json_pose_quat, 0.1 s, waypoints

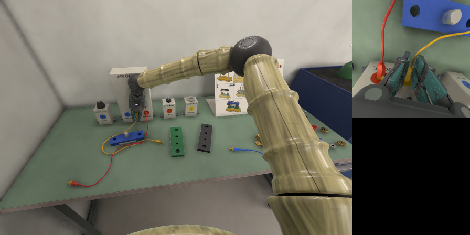R 821 127 71, 10 19 -98, 0 98 19, 14. Base. Camera 133 -13 622, 76 -10 -64, -14 -99 0
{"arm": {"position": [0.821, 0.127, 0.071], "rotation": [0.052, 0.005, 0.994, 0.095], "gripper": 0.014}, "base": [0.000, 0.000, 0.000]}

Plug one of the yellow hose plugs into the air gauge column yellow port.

{"arm": {"position": [0.825, 0.128, 0.068], "rotation": [0.048, 0.003, 0.995, 0.086], "gripper": 0.008}}
